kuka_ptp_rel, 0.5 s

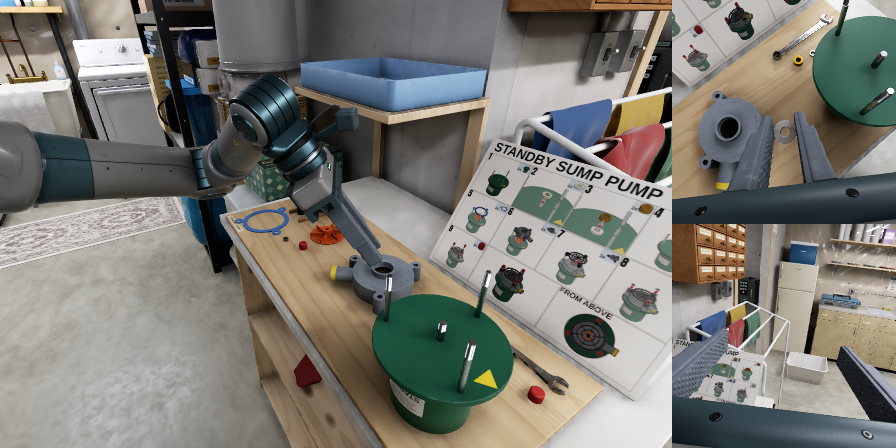R joints 46 74 8 142 -116 73 47, 520 -382 536, 98 18 -7, 18 -98 -3, 128. L joints 63 31 -52 129 -124 101 47, 580 75 176, 47 -29 -83, -52 -85 -1, 25. Torso joints 660. Base. Camera 298 -293 491, 44 74 -50, 86 -52 -1

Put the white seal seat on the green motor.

R: PTP_REL {A1 0.03, A2 0.09, A3 -0.07, A4 0.10, A5 -0.03, A6 -0.04, A7 0.13}
L: PTP_REL {A1 9.80, A2 -12.23, A3 -10.36, A4 -8.10, A5 -0.48, A6 -1.28, A7 9.07}
L: GRIP(0.0)
